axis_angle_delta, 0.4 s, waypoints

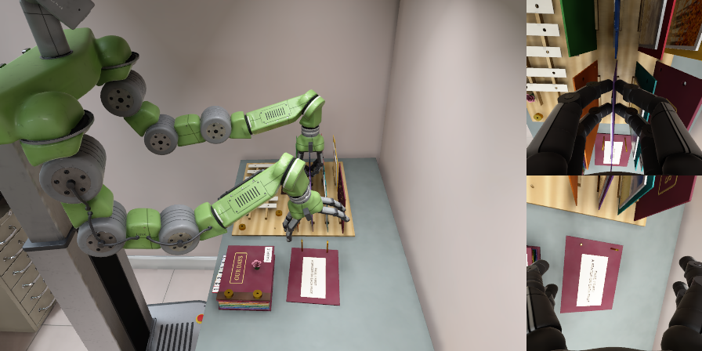R 608 -49 150, 32 20 -93, 95 1 33, 126, tips 18 -88 137, 18 88 138, -18 88 138, -18 -87 138. L 635 236 148, 0 0 -100, 99 -13 0, 0, tips 18 7 147, 18 -8 148, -18 -9 148, -18 7 148. Base. Camera 465 -847 904, 0 82 -57, 100 -5 -7

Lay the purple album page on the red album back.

right position: 0.1 -1.5 3.7; rotation: 0.37 -0.77 0.52 21.8; thumb: 0.0 0.0 0.0; index: 0.0 0.0 0.0; middle: 0.0 0.0 0.0; ring: 0.0 0.0 0.0
left position: 0.0 0.0 5.3; gripper: 0.0; thumb: 0.0 -1.3 -0.8; index: 0.0 1.9 -1.1; middle: 0.0 1.9 -1.1; ring: 0.0 -2.0 -1.2
base: 0.0 0.0 0.0
